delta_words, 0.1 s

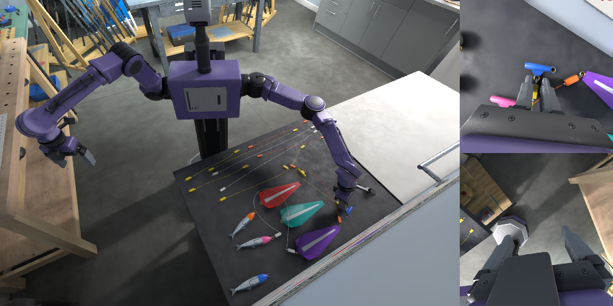R -557 661 437, 0 100 0, -100 0 -6, 94. L 517 911 380, 25 94 -24, -69 0 -73, 18. Base. Camera 934, 0 81 59, 100 -1 0

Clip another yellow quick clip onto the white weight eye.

R right 0 L left 5 up 29 away 5 cw 8 open 16 B500500500
